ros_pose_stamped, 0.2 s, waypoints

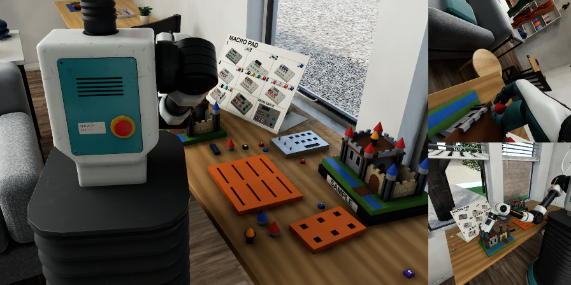R 650 -162 133, 18 -19 -96, 72 69 0, 16, tips 16 29 125, 24 59 125, 6 61 125, -10 43 56, -22 41 51. Base. Camera -811 -142 728, 86 -11 -50, -13 -99 0
pose: {position: {x: 0.6497, y: -0.1618, z: 0.1335}, orientation: {x: 0.388, y: 0.912, z: -0.052, w: 0.123}}
gripper: {position: 0.0160}
thumb: {thumb_x: 0.0158, thumb_y: 0.0293, thumb_z: 0.1246}
index: {index_x: 0.0236, index_y: 0.0595, index_z: 0.1253}
middle: {middle_x: 0.0057, middle_y: 0.0610, middle_z: 0.1255}
ring: {ring_x: -0.0101, ring_y: 0.0430, ring_z: 0.0560}
little: {little_x: -0.0217, little_y: 0.0414, little_z: 0.0509}
base: {forward: 0.0000, left: 0.0000, turn_left: 0.000}

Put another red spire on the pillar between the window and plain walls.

pose: {position: {x: 0.6512, y: -0.1621, z: 0.1320}, orientation: {x: 0.388, y: 0.912, z: -0.052, w: 0.123}}
gripper: {position: 0.0010}
thumb: {thumb_x: 0.0162, thumb_y: 0.0391, thumb_z: 0.1215}
index: {index_x: 0.0231, index_y: 0.0571, index_z: 0.1251}
middle: {middle_x: 0.0055, middle_y: 0.0535, middle_z: 0.1223}
ring: {ring_x: -0.0102, ring_y: 0.0432, ring_z: 0.0558}
little: {little_x: -0.0210, little_y: 0.0405, little_z: 0.0516}
base: {forward: 0.0000, left: -0.0002, turn_left: 0.000}
